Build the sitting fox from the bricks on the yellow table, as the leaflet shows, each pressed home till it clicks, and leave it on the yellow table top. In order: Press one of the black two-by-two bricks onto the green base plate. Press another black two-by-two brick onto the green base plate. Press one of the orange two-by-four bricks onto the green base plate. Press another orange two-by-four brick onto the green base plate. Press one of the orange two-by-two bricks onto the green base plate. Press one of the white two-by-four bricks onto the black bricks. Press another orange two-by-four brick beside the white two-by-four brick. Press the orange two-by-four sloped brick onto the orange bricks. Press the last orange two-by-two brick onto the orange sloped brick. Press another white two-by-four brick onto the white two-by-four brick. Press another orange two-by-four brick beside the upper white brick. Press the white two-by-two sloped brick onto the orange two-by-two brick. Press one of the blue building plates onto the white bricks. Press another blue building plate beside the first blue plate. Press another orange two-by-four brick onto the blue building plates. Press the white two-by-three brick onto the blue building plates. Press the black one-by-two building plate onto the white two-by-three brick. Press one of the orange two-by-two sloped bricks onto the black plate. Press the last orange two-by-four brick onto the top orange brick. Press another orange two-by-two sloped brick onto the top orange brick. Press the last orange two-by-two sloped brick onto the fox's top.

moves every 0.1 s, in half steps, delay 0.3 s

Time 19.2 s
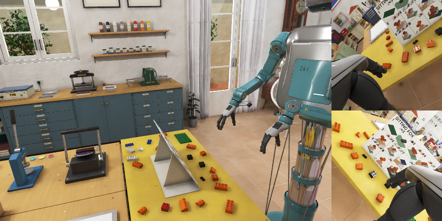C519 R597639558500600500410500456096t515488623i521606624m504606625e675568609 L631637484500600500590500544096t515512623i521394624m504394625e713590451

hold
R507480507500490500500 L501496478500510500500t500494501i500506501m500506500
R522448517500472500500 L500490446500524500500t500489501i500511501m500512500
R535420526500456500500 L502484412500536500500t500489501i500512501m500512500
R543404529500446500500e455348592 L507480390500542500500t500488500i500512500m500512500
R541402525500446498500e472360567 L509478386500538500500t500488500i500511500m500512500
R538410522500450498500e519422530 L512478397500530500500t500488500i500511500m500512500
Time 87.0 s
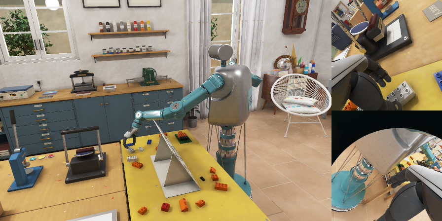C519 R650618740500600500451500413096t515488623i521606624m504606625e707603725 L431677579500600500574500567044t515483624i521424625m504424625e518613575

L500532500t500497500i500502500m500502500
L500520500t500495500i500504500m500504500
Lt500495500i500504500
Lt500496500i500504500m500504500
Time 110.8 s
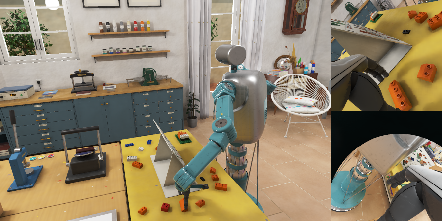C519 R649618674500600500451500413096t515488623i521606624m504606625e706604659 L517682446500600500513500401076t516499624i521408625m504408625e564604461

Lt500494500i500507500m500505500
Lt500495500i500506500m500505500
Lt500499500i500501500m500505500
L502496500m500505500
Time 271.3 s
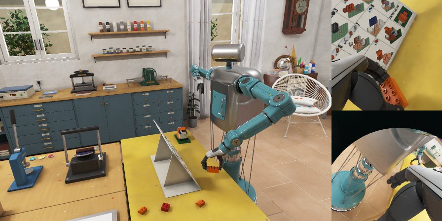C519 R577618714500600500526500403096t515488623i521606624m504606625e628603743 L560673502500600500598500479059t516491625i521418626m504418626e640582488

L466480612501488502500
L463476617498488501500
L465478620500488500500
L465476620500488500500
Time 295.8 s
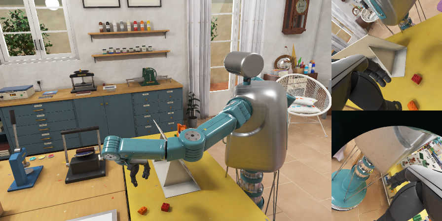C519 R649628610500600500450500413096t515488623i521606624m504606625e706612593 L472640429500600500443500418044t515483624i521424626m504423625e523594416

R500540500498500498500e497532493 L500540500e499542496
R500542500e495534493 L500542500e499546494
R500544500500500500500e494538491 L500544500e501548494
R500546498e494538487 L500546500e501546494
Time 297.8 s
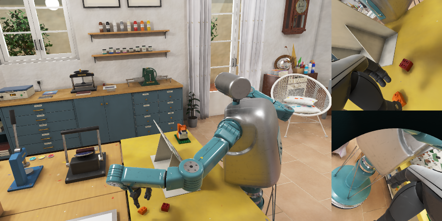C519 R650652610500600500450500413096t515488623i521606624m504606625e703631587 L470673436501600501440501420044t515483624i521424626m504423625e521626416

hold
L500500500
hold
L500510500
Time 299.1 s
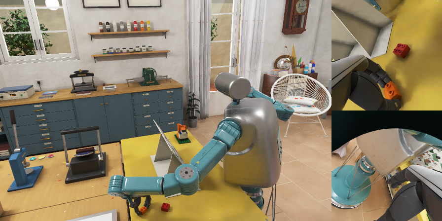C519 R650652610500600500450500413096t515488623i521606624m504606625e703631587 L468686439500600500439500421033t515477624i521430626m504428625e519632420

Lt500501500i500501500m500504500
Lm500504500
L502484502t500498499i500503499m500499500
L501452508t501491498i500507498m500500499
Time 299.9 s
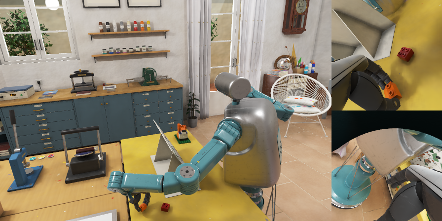C519 R650652610500600500450500413096t515488623i521606624m504606625e703631587 L469674443500600500440500420027t515475624i521434626m504432625e520629418

L506394580502490498500e484474511
L508392581502490498500e474472520
L508394581500490500500e471470525
L510394581500490500500e468470533
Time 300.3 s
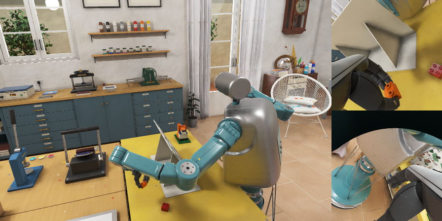C519 R650652610500600500450500413096t515488623i521606624m504606625e703631587 L470655458500600500445500416027t515475624i521434626m504432625e517624419

L510394581502488500500e462464540
L511398585502488498500e464460544
L514400590502488500500e465454549
L516402592502488500500e463454558
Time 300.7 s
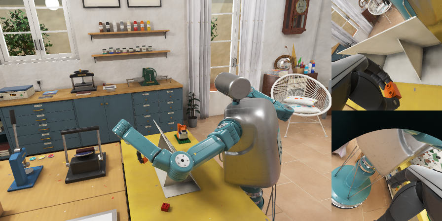C519 R650652610500600500450500413096t515488623i521606624m504606625e703631587 L472633475500600500452500412027t515475624i521434626m504432625e510618426

L517406595502488500500e469448559
L519412597500488500500e472448566
L522416602500486500500e477448569
L528424607502486500500
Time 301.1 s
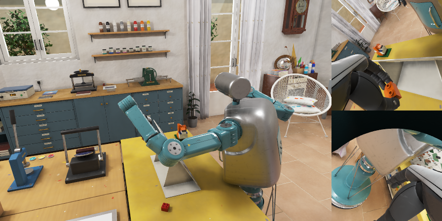C519 R650652610500600500450500413096t515488623i521606624m504606625e703631587 L475612494500600500459500409027t515475624i521434626m504432625e503608438

L529432611502486500500t503485497
L532442616502484500500
L536454618500484500500
L541468621500484500500
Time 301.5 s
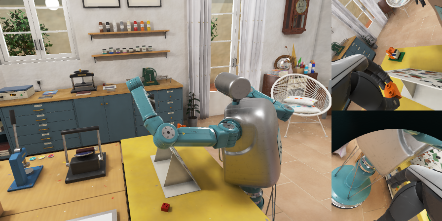C519 R650652610500600500450500413096t515488623i521606624m504606625e703631587 L480596516500600500469500405027t515475624i521434626m504432625e498597454

L545482624502484500500e505468572
L547496624502482500500
R500500500502500502500 L549512621502482502500
L551528621502484502500
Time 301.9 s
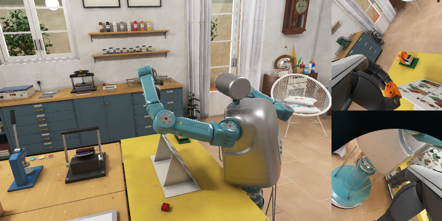C519 R650652610500600500450500413096t515488623i521606624m504606625e703631587 L488588542500600500480500402027t516475625i521434626m504433625e498589471

R500500500500500500500 L550544615502484500500
L551556611502484500500
L552566605502484500500e511516561
L551576599502486500500e512520557
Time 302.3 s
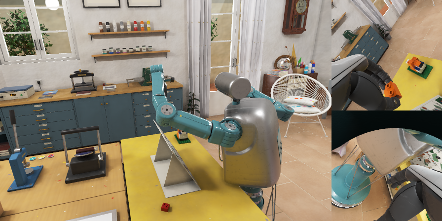C519 R650652610499600500450500413096t515488623i521606624m504606625e703631587 L499593567500600500492500400027t516475625i521434626m504433625e501587487

L550582592502488500500e514524557
L551588588502488500500
L550594584502488500500
L549598580502488500500
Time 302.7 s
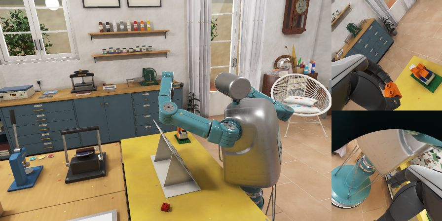C519 R650652610500600500450500413096t515488623i521606624m504606625e703631587 L510608588500600500503500400027t516475625i521434626m504433625e504591500

L549600578500488500500
L549602576500488500500e534530559
L550604574502490500500e539514556
L548602572502490500500e546520559
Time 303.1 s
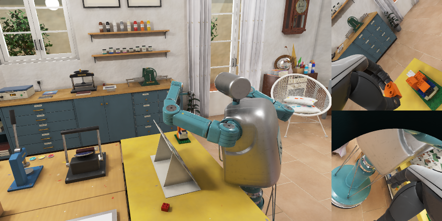C519 R650652610500600500450500413096t515488623i521606624m504606625e703631587 L520627605500600500512500401027t516475625i521434626m504433625e509599513

L540594560502490500500e543532553
L527582539
L513558519t501485496i499511497
L503528505
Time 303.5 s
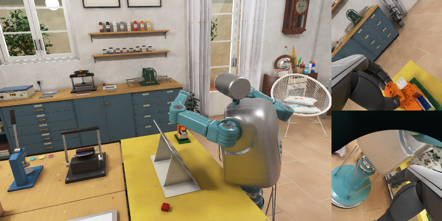C519 R650652610500600500450500413096t515488623i521606624m504606625e703631587 L531648620500600500519500402027t516475625i521434626m504433625e518603526

hold
L498502500500498500500
hold
L500500500500500500500
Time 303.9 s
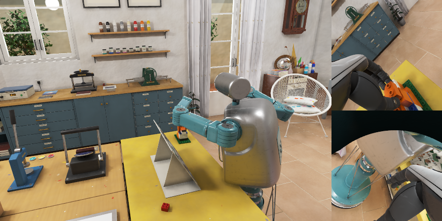C519 R650652610500600500450500413096t515488623i521606624m504606625e703631587 L532655623500600500520501402027t515475624i521434626m504433625e520607528

hold
L498504500500498498500
L496508499500496498500
L496510499
L500510498
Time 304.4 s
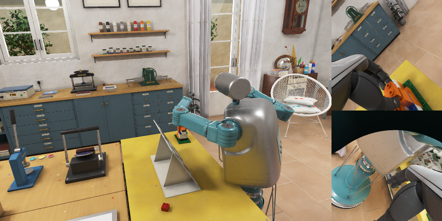C519 R650652610500600500450500413096t515488623i521606624m504606625e703631587 L532656623500600501521500402027t515475624i521434626m504433625e520608528

L500506498
L498502500
L498502500
L500504500
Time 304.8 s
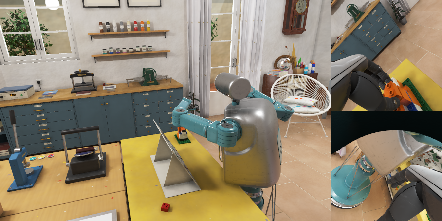C519 R650652610500600500450500413096t515488623i521606624m504606625e703631587 L532657622501600501522500403027t515475624i521434626m504433625e520609527

L500504500
L500504502
hold
hold
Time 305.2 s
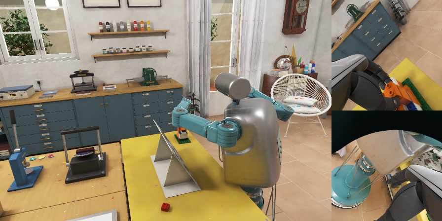C519 R650652610500600500450500413096t515488623i521606624m504606625e703631587 L532658622501600501522500403027t515475624i521434626m504433625e519609527

L500506500t501482495i500513496m501504498
L500510500t502474492i499518494m501507498
L500512500t502473491i499519494
R500500502 L500516500t502472491m500508498
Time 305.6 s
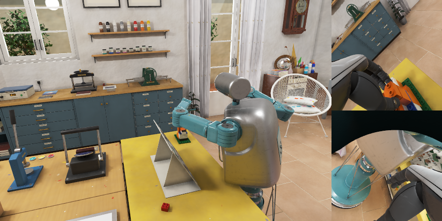C519 R650652610500600500450500413096t515488623i521606624m504606625e703631587 L532658622501600501522501402027t515475624i521434626m504433625e520609527

L498522500
L498524500
hold
hold
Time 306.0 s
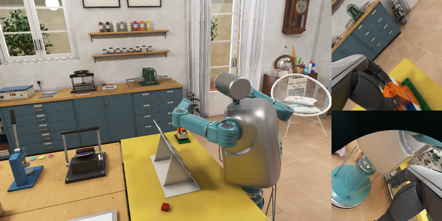C519 R650652610500600500450500413096t515488623i521606624m504606625e703631587 L532659623501600501522501403026t515475624i520435625m505433624e520610527

L498510500
L498500500t502479494i500514496m500506499
L500498500498500500500t501493499i500505499m500502500
Lt500501500i500499500m500500499
Lt500501500m500499500
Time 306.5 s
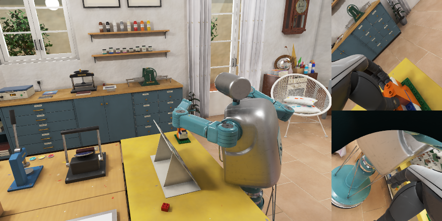C519 R650652610500600500450500413096t515488623i521606624m504606625e703631587 L532659623501600501522501403026t515475624i520434626m505433625e520610527

Lt500501500i500498500m500498500
Lt500502500i500498500m500498500
Lt500504500i500494500m500495500
hold
Lt500502499
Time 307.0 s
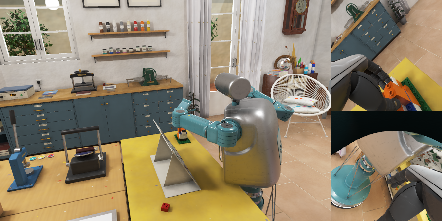C519 R650652610500600500450500413096t515488623i521606624m504606625e703631587 L532659622501600500522500403031t515478625i521432626m504431625e520610528

hold
L500496500t500501500i500498500m500498500
L498474500t500507500i500493499m500493500
L500448498t500510500i500490499m500489500
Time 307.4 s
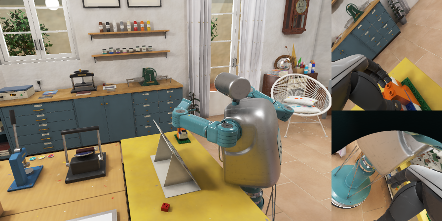C519 R650652610500600500450500413096t515488623i521606624m504606625e703631587 L532659622501600500522500403039t515480624i521426626m504427625e520610528

L506436487i500492500e496458491
L517436475
L529452450
L541472430
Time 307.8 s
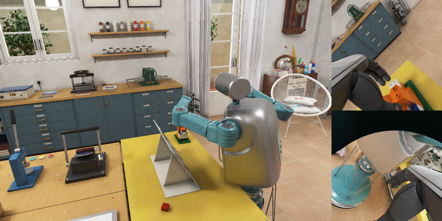C519 R650652610500600500450500413096t515488623i521606624m504606625e703631587 L532650621501600500522500402057t515489624i521417625m504417625e519605527

L545480421
L547484419500500502500e471470456
L541486428
L535490443
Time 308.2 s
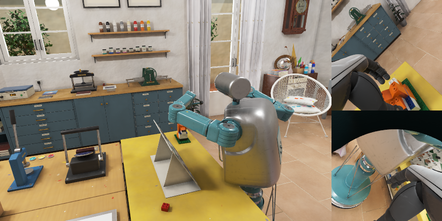C519 R650652610500600500450500413096t515488623i521606624m504606625e703631587 L540642609500600501522501403060t515490624i521416626m504415625e513599519

L520494467
hold
hold
hold
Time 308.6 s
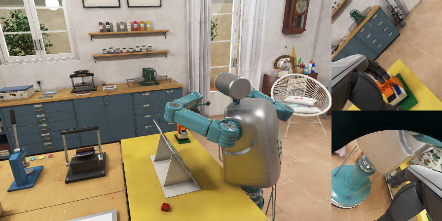C519 R650652610500600500450500413096t515488623i521606624m504606625e703631587 L547640597499600501522501403060t515490624i521416626m504415625e509595513

hold
hold
hold
hold
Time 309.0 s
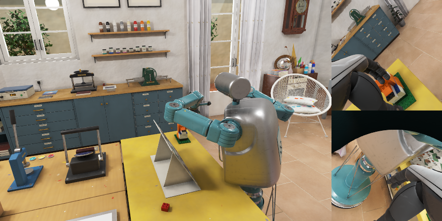C519 R650652610500600500450500413096t515488623i521606624m504606625e703631587 L547640597500600501522501403060t515490624i521416626m504415625e509595513

hold
hold
hold
hold
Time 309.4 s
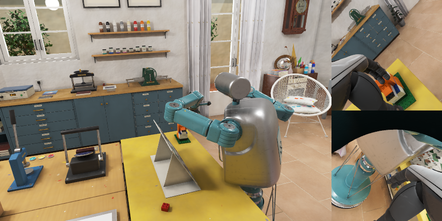C519 R650652610500600500450500413096t515488623i521606624m504606625e703631587 L547640597500600501522501403060t515490624i521416626m504415625e510595513

hold
hold
hold
hold
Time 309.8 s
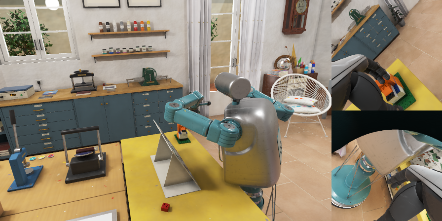C519 R650652610500600500450500413096t515488623i521606624m504606625e703631587 L547640597500600500522501403060t515490624i521416626m504415625e510595513

done
